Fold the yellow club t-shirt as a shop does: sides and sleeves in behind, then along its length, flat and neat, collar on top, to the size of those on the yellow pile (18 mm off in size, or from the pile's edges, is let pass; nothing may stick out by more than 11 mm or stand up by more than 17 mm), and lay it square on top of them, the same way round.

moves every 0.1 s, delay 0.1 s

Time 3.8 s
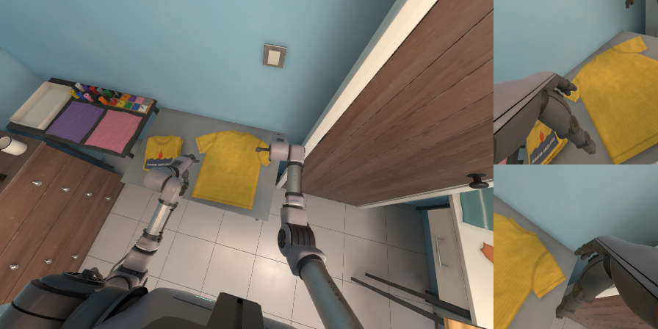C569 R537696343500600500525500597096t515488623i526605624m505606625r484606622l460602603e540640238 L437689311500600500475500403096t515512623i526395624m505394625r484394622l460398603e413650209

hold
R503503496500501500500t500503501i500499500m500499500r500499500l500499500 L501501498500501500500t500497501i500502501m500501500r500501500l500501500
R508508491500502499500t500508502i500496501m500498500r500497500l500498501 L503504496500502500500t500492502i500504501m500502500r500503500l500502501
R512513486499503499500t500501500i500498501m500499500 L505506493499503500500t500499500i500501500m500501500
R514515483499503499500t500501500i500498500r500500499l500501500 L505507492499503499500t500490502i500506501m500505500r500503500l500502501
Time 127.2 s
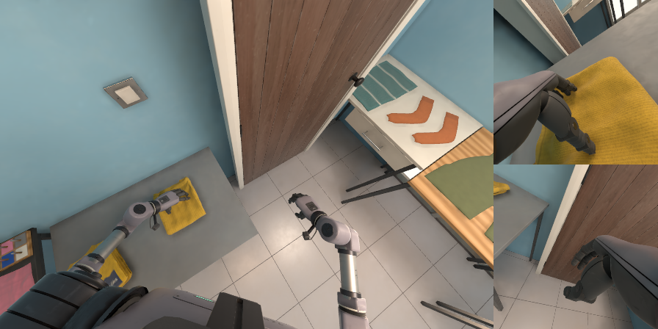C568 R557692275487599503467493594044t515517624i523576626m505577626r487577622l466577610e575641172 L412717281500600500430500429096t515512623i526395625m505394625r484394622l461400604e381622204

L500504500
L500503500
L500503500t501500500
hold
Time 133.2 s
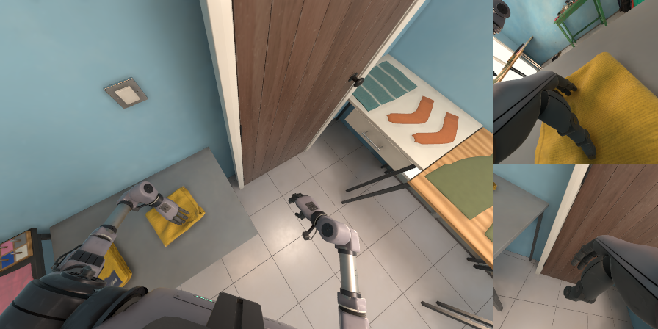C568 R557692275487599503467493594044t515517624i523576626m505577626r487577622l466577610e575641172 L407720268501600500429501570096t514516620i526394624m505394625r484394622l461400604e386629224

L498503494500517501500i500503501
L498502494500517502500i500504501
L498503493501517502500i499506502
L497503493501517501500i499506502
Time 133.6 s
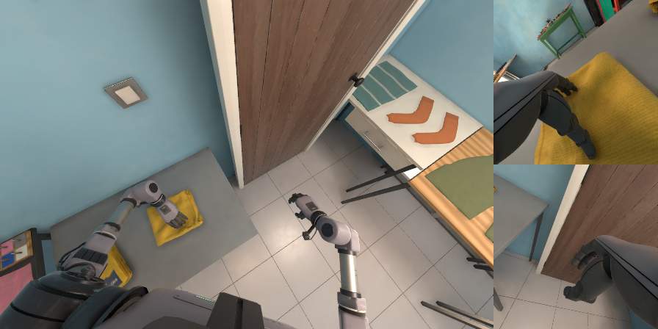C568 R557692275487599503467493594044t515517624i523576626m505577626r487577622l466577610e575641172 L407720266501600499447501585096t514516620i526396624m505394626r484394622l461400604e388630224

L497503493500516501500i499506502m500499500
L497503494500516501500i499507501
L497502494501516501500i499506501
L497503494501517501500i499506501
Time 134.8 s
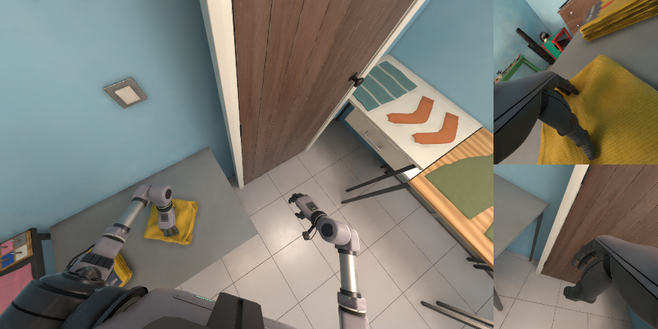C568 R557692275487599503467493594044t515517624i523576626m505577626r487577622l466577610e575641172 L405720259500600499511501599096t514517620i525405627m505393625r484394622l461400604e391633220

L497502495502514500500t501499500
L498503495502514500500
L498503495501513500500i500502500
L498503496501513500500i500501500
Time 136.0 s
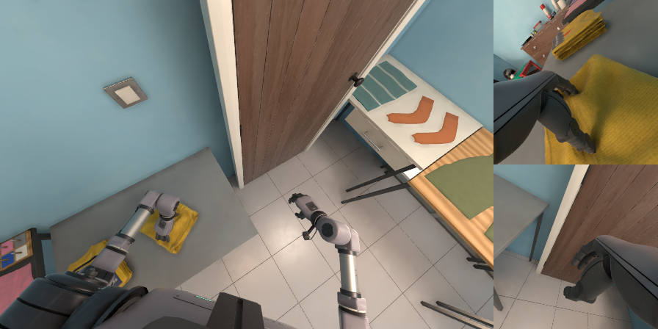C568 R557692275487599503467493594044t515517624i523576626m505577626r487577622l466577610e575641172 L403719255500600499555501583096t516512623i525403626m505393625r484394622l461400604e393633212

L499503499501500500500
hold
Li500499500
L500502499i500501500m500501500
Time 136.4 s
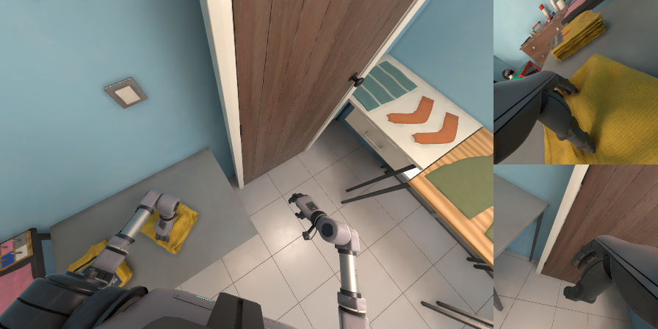C568 R557692275487599503467493594044t515517624i523576626m505577626r487577622l466577610e575641172 L403719255500600499555501583096t515512623i525402626m505393625r484394622l461400604e393633212

Lt499500500
Li500501501
Li500503501
Li500502501
hold
Li500501500
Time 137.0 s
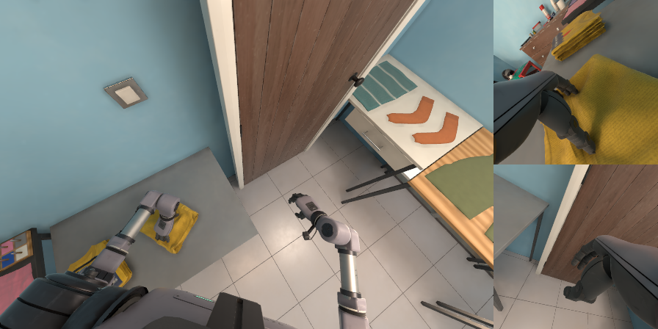C568 R557692275487599503467493594044t515517624i523576626m505577626r487577622l466577610e575641172 L403719255499600499555501583096t515512623i525403627m505393625r484394622l461400604e393633212

hold
R500499500 L500502499
R500495500e500495500 L500497500i500501500e500494499
R500487500e500486500 L500489500e500486499
R501478500e501479500 L500480500e499479499
R500474500e502478500 L500475500t501500500i500495499e497476499
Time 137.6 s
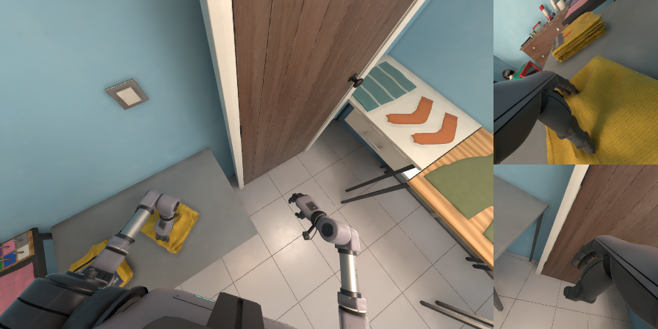C568 R557689275487599503467493594044t515517624i523576626m505577626r487577622l466577610e575638172 L403717255500600500555500583096t514512623i525404626m505394625r484394622l461400604e392630212

R500474500e502478500 L500474500i501492498e497476499
R500479500e500479500 L499478500i501492498e499479500
R500481500e499479500 L500480500i501495499e500479500
R500482500e498479500 L500482500e502480500
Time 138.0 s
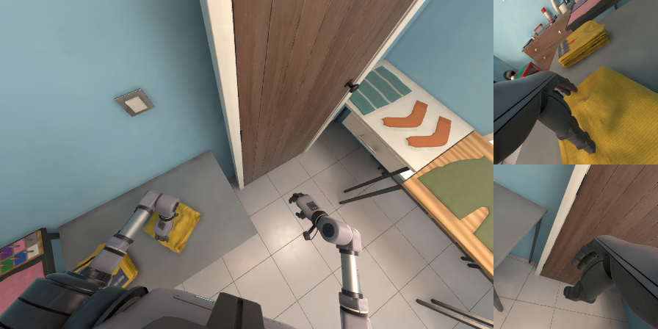C569 R552691272487599503469493595044t515517624i523576626m505577626r487577622l466577610e569641169 L397720255500600500557500582096t515512623i526396625m505394625r484394622l461400604e385633212

R500488500e497482500 L500488500e504484501
hold
hold
hold
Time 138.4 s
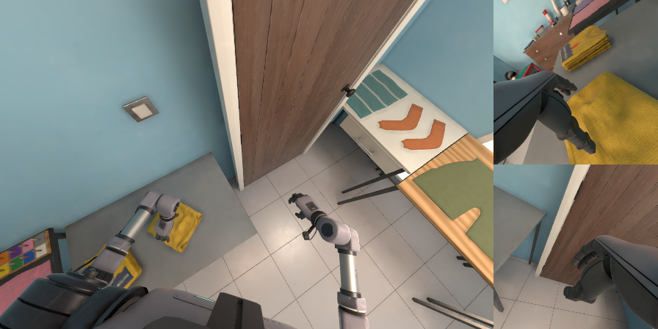C569 R559698271487599503468493594044t515517624i523576626m505577626r487577622l466577610e576647169 L405726252500600500556500583096t515512623i526395624m505394625r484394622l461400604e395639209

R500499500
hold
B500500501
B501500505
B502500512
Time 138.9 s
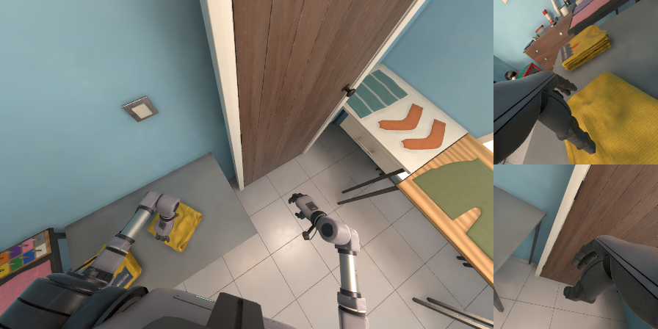C569 R559697271487599503468493594044t515517624i523576626m505577626r487577622l466577610e576647169 L405726252500600500556500583096t515512623i526395624m505394625r484394622l461400604e394639209

B502500521
B503500528
B504500535
B506500542
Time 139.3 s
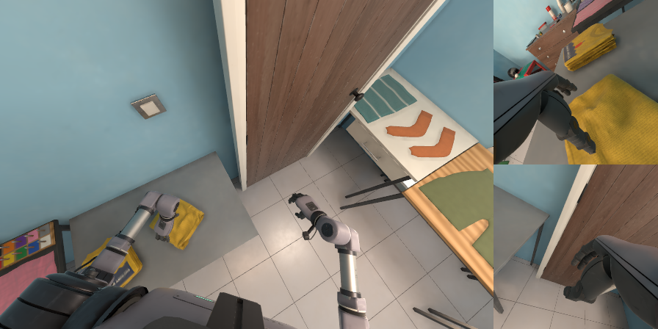C568 R553695276487599502466493594044t515517624i523576626m505577626r487577622l466577610e572645175 L399724255500600500555500584096t515512623i526395624m505394625r484394622l461400604e389637210

B506500549
B507500555
B507500560
B508499565
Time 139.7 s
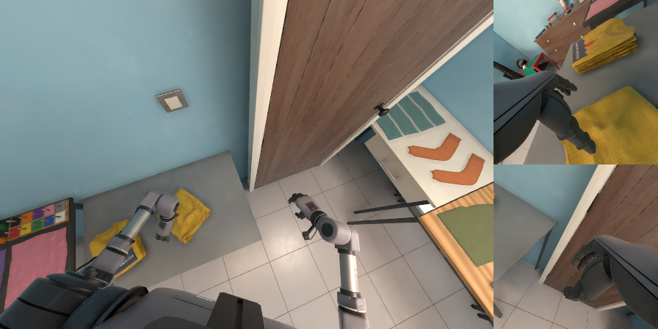C569 R552696277487599502464493593044t515517624i523576626m505577626r487577622l466577610e574646177 L399724252500600500553500585096t515512623i526395624m505394625r484394622l461400604e390637206

B509500571
B510500574
B510500577
B510500581
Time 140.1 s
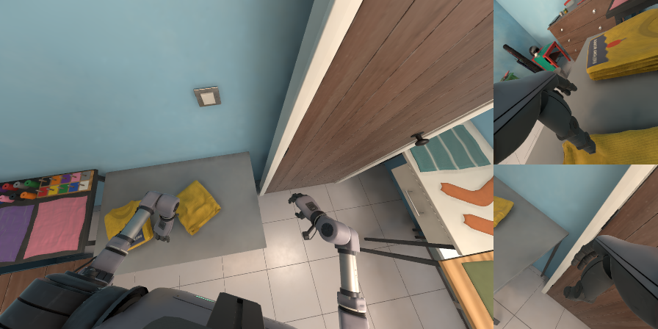C569 R553694276487599502466493594044t515517624i523576626m505577626r487577622l466577610e572644174 L399723254500600500554500584096t515512623i526395624m505394625r484394622l461400604e389636210

B510500581
B510500585
B510500584
B511500586
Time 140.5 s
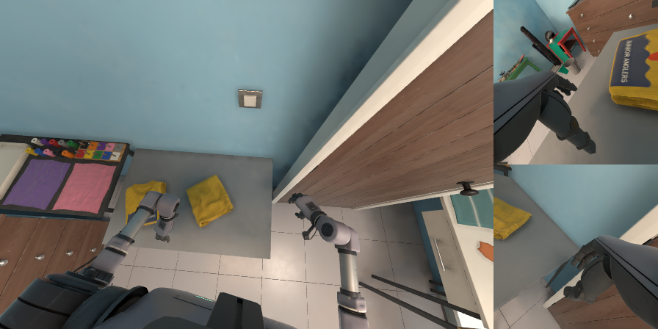C569 R555696273487599502466493594044t515517624i523576626m505577626r487577622l466577610e574646171 L401725251500600500554500584096t515512623i526395624m505394625r484394622l461400604e391638208

B511500585
B510500582
B510500582
B510500579
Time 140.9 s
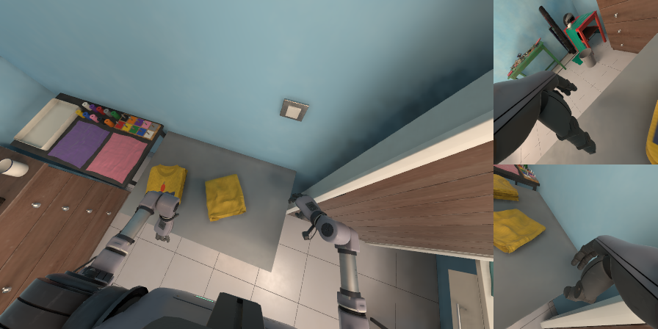C569 R549697276487599502463493592044t515517624i523576626m505577626r487577622l466577610e573646178 L396725249500600500551500586096t515512623i526395624m505394625r484394622l461400604e388638203

B510500576
B509500570
B508500567
B508500563
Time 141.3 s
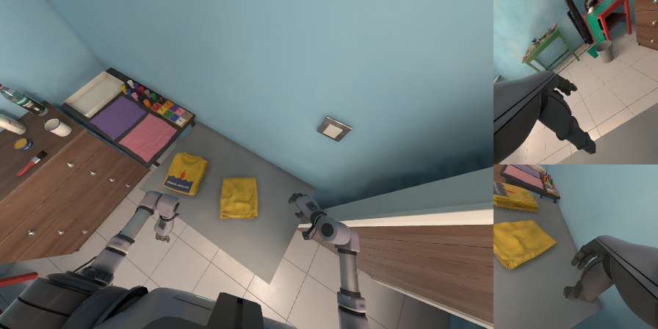C569 R555696274487599502464493593044t515517624i523576626m505577626r487577622l466577610e577645175 L402724249500600500552500585096t515512623i526395624m505394625r484394622l461400604e393637203

B507500557
B506500550
B505500543
B505500537
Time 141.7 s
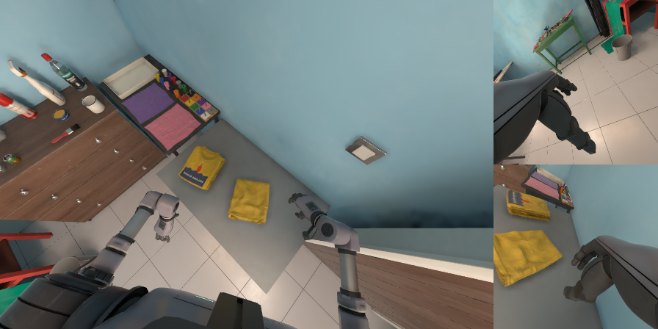C568 R552696275487599502465493593044t515517624i523576626m505577626r487577622l466577610e573645175 L398724251500600500553500585096t515512623i526395624m505394625r484394622l461400604e389637207

B504500530
B503500522
B502500515
B501500508
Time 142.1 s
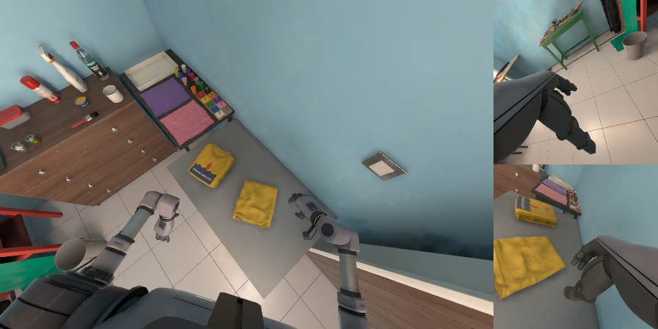C569 R554694270487599503468493595044t515517624i523576626m505577626r487577622l466577610e570644168 L399723252500600500556500583096t515512623i526395624m505394625r484394622l461400604e389636209

hold
hold
hold
hold
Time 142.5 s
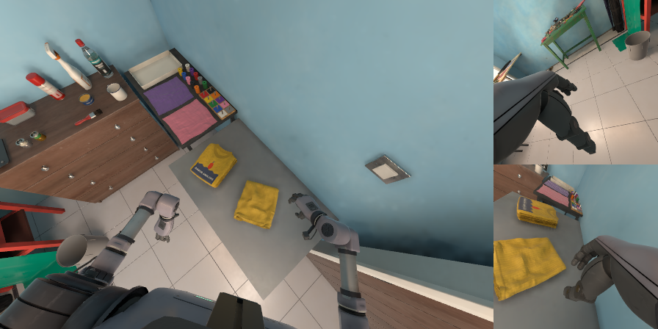C569 R554697270487599503468493594044t515517624i523576626m505577626r487577622l466577610e571647168 L400725252500600500556500583096t515512623i526395624m505394625r484394622l461400604e389638209

R499501502i500499500m500499500r500499500 L508500506503497499500t500498501i500502501m500503500r500503500l500501500
R497501505500501500500 L516501512507493498500t500497501m500502500r500501500
R497502507 L520501516509491498500t500495501i500501500m500501500r500503500
R497502507500501500500 L520500516509491498500t500488503i500503501m500501501r500502500
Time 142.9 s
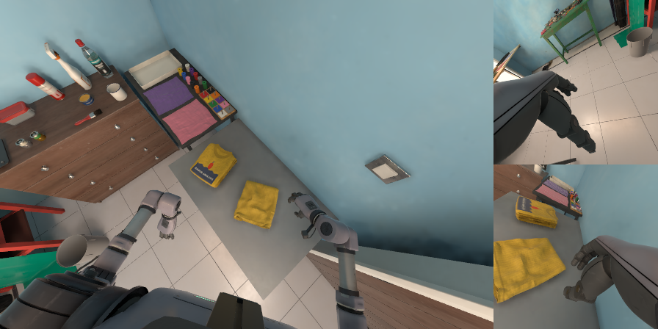C569 R554698272487599503469493595043t515517624i523576626m505576626r487576622l466577610e570648169 L405726256501600509549492587096t515509624i526397625m505396625r484396622l461403606e391640209

R496502506500501501500 L522499516508490497500t500498500i500502500m500501500
R496502507500501501500i500501500r500501500 L524499518509488496500m500502500l500498499
R496503508500501500500 L524499519510487496500t500503499m500499500r500501500
R496504509500501500500m500501500 L525498520510487496500t500493501i500504501m500502500r500502500
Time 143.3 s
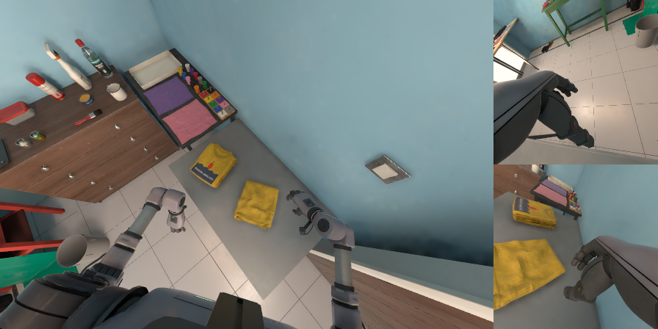C569 R552699275486599503470493595043t515517624i523576626m505576626r487576622l466577610e567649172 L415725265503597522533478592093t515506624i525399625m505397625r484398622l462404606e395642211

R496504508500502501500 L526497520509486495500t500501500i500501500m500503500
R496504508 L528496521509484495500t500501500i500502500m500501500l500499500
R495504509500501500500 L527495521509483495500m500503500r500502500
R495504510500502500500l500501500 L528495521508483494500t500496500i500501500m500501500r500503500
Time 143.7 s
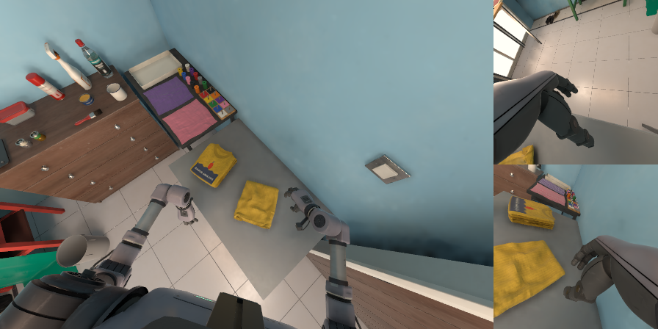C569 R550700278485599503472493596044t515517624i523576626m505577626r487577622l466577610e564650175 L425724273503594534513466593090t515505625i525401626m505398625r484400622l462404606e398644212

R495504509 L528494522508482494500t500484502i500506502m500504500
R496505509500502501500t500499500r500501500 L528493522508481494500t500499500i500502500m500502500r500502500l500501501
R495506510 L529492522508479493500t500502500m500501500
R495505510500502500500 L528491522507480492500t500496500i500503500m500502500r500502500l501502501
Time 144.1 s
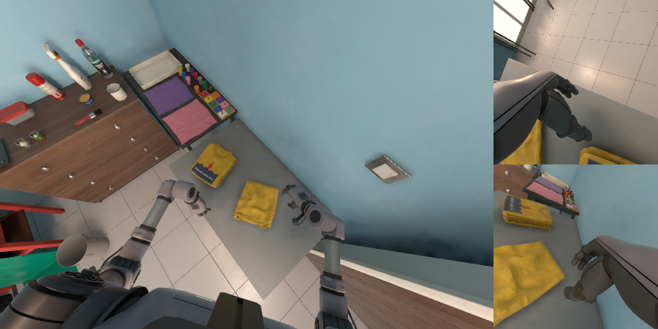C569 R548703283485599503475493597045t514517624i523576626m505577626r487577622l466578610e560652179 L439720284499588547479454586082t515500626i525405626m505402625r485403622l462405607e405647215

R495506509500502500500 L527490522506479492500t500502499i500499500m500503500
R495506509500502501500i500501500m500501500 L526490522505479492500t500499500i500502500m500501500r500503500l500501500
R495507510 L527490522505478492500t500488500i499508500m500505500
R495507510500502500500 L526489522504478492500t500501499i500500499m500503500r500502500l500502501
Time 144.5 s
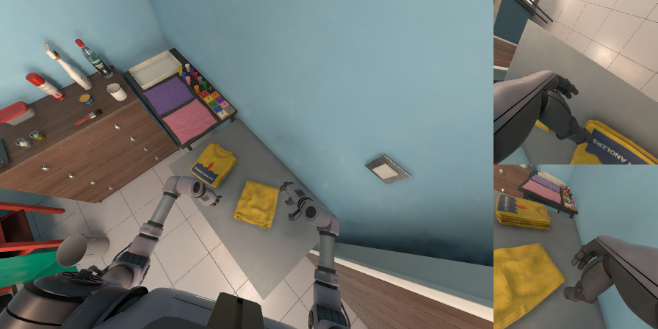C569 R546705287484599504478493597045t514517624i523577626m505577626r487577622l466578610e557653182 L449717293494585552452452573079t515499625i525406626m505404625r485405622l462407607e409649218

R496507509500502500500 L525490521503478491500t500502500i500499500m500501500r500502500
R496507509500502501500t501499500i500501500r500501500l500501500 L524491520502477491500t500495500i500504500m500504500r500503500l500502501
R496508509500502501500 L523492518501477490500t500502499i500501500m500501500r500501500l500499500
R496508508500502501500m500501500 L522493517500477490500t500499500r500503500l500501500
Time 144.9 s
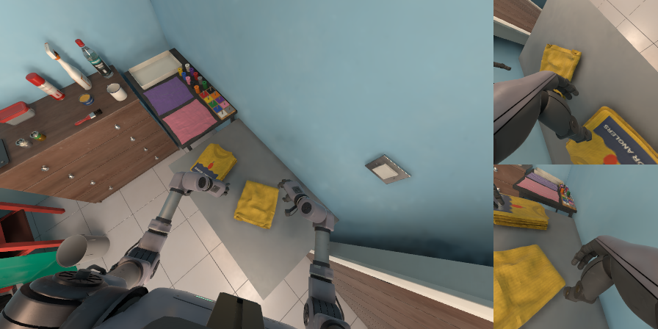C569 R544709291483598504481493598046t515516624i523578626m505578626r486578622l465578610e554653187 L461712303486584552421459546067t515492626i524411626m505409625r485408622l462408608e417651221

R495508508500502500500t500499500 L521496516498476490500t500487499i500507500m500505500r500502500l500502501
R496508508500502500500l500501500 L521497515497476489500t500501500i500502500m500503500r500503500l501502501
R496508508501502501500 L521498514496477489500t500500499m500502500l500501500
R497508507500502501500 L520499512495478489500t500507499i500498499m500501500r500503500l500502500
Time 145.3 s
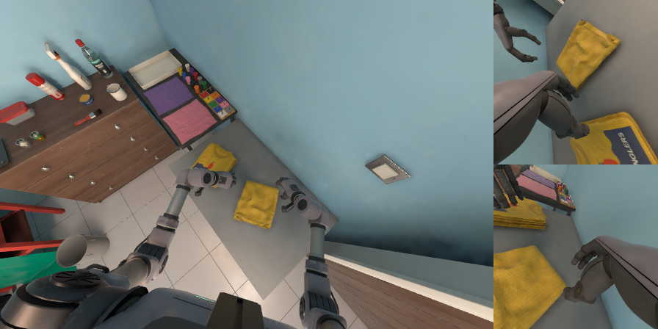C569 R542712295482598505483492598048t515515624i523578626m505578626r486578622l465579610e551654191 L469711309482589542405473517064t515491625i524413626m505411625r485411622l463411609e423652225

R496508507500502501500 L521500512495478489500r500502500
R497508508500502500500 L520501512494478489500t500501500m500502500l500502500
R497509506500502500500 L520502511494479489500t500498500i500501500m500501500r500501500
R497508506499502500500 L520501510494480489500t500492500i500504501m500502500r500503500l500502500
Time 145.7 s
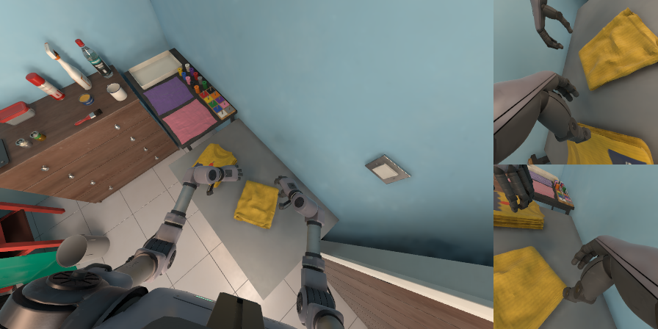C569 R541716298482598505486493599048t515515624i523578626m505578626r486578622l465579610e550654194 L478711314486595529402489486066t515493625i524413625m505413625r486413622l464414609e428653228

R497508506499502501500 L520501509495481489500t500498500i500503501m500502500
R497509506499502501500 L520502510495482490500t500492500i500506500m500503500r500503500l500502500
R498509505499502500500 L519504509494483491500t500501500i500500499m500501500r500501500
R498509505499502500500 L518504508494484491500t500497500i500500499m500501500r500502500l500502500
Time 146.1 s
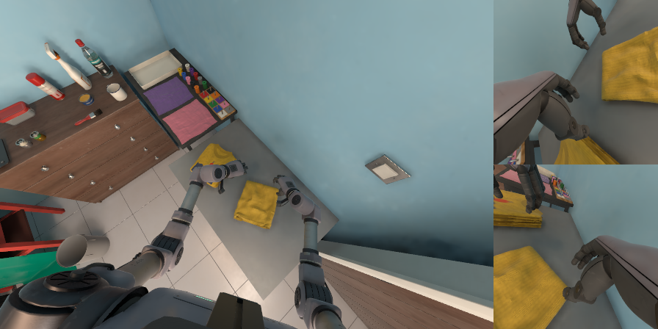C569 R539720300481598504489494599048t515515624i523578626m505578626r486578622l465579610e549654198 L487713317494598517408501460055t515487625i524418625m505415625r486416622l464416609e434653231

R498509505499502500500 L517507506494485491500t500502500i500499500m500502500
R498509504499502500500 L517510503494485492500t500501500i500502501l500501500
R498508503499501500500 L516512501494487493500t500498500m500501500r500501500l500501500
R498508504499501500500 L515514499493488494500t500499500i500502500m500502500r500502500l500501500
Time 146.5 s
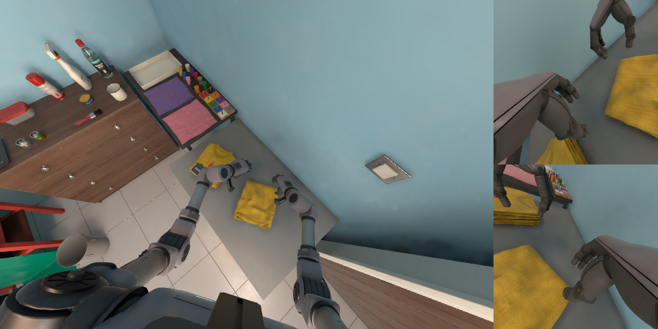C569 R538724302481598503492496600048t515515624i523578626m505578626r486578622l465579610e548653201 L495716319503600507420507441055t515488625i524418626m505417626r486417622l464417609e439653232

R498508504499501500500 L514515498493488495500t500497500l500501500
R499508503499502501500 L513515497494489495500t500492499i500504499m500503499r500502500l500502500
R499508503 L512515496494490496500t500501500i500501500m500501500
R499507503499501500500 L512516495494490496500t500496500i500504500m500502500r500502500
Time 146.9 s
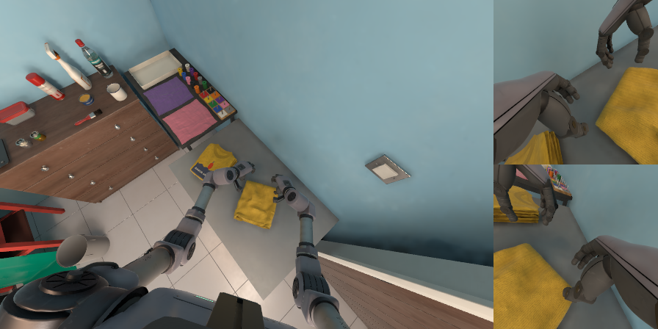C569 R538727303480598502494497600048t515515624i523578626m505578626r486578622l465579610e548653204 L501723317510599498431506427047t515482624i523421625m505419625r486419622l465419609e444652234

R499506503499501500500 L512515495494491496500t500503500i500499500r500501500
R500506502 L511513494495493497500i500501500r500501500l500501500
R499507502499501500500 L510512494495493498500i500499500m500501500r500501500
R499505502 L509511494496494498500
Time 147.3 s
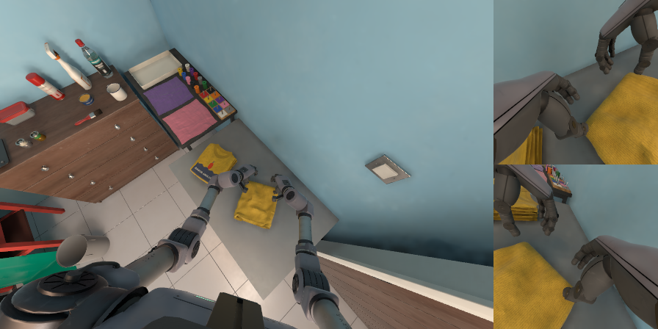C569 R537730304480598500495499600048t515515624i523578626m505578626r486578622l465579610e548653206 L506729314515598492441502419049t515485624i523421625m505421625r486420622l465420609e447652235

R500503501 L505507496497496499500
hold
L500500500500500500500
hold
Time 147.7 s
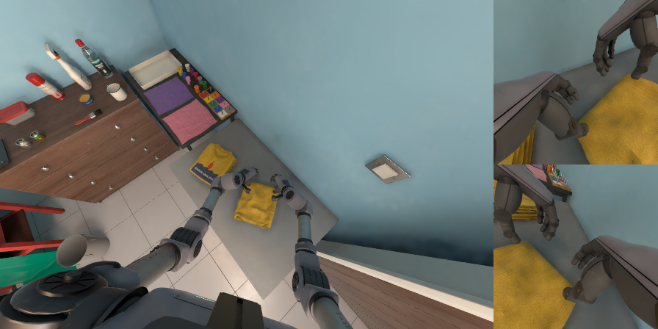C569 R537731305480598500496499600048t515515624i523578626m505578626r486578622l465579610e548652207 L507731313517598490444501417049t515485624i523421625m505421625r486421622l465420609e448652236

hold
R500502499499501500500 L500502500
R499504500 L500504500499500501500
R499506500498501499500 L500505500498499502500
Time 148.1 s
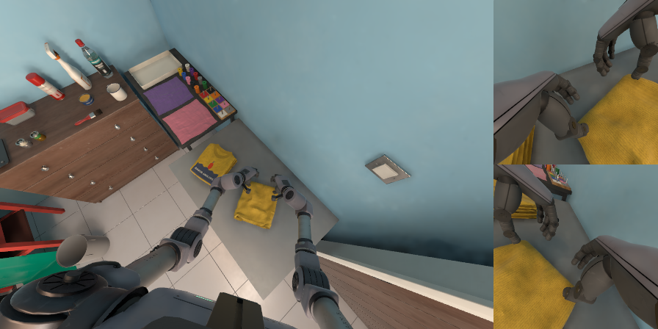C569 R537732304480598500496500600048t515515624i523578626m505578626r486578622l465579610e548652208 L507732313516598489444500417049t515485624i523421625m505421625r486421622l465420609e449651236

R500507500498501499500 L500507500498499502500
R500508500497501499500 L500508499499499502500
R499509500497501499500 L500509499498499502500
R499509500497501499500 L500510500498499502500
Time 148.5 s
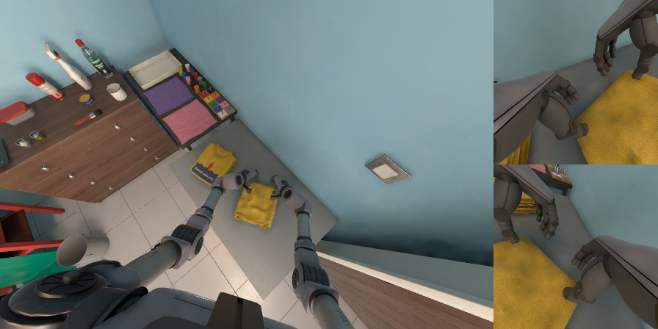C569 R537735304482598496498503600048t515515624i523578626m505578626r486578622l465579610e548652209 L507735313514598487445497416049t515485624i523421625m505421625r486421622l465420609e449651238

R499510499497501499500 L500510501498499503500
R500511500497501499500 L500510500498499503500
R500511501497501499500 L500510500498499502500
R500510501 L500510500498500501500
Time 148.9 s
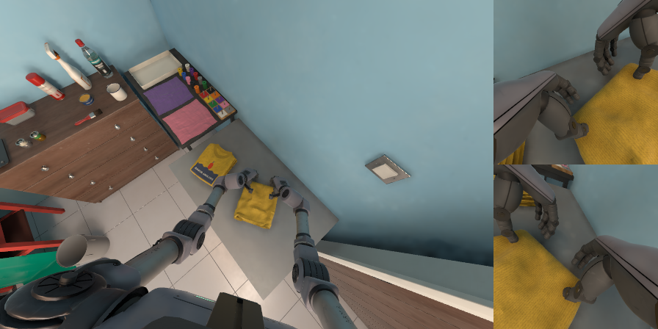C569 R537740304483598492500508600048t515515624i523578626m505578626r486578622l465579610e548651214 L507740313510598484447492416049t515485624i523421625m505421625r486421622l465420609e451649243

R500509500498500500500 L500509501499500501500
R500509500 L500509500499500501500
R500507500499500500500 L500507500499500501500
R500504500 L500504500
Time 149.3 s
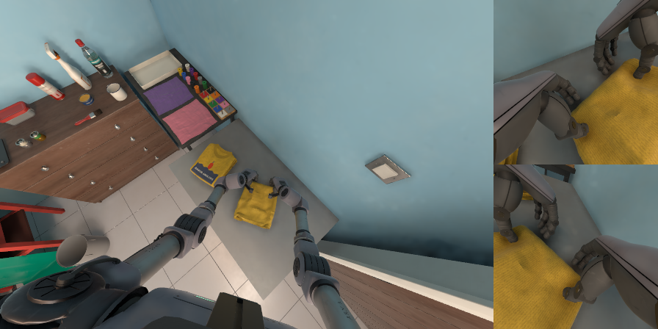C569 R537743304483598490500510599048t515515624i523578626m505578626r486578622l465579610e549650218 L507743313509598482447490416049t515485624i523421625m505421625r486421622l465420609e452648246

hold
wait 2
R500501500 L500501500
R500502500 L500503500
R500503500 L500504500
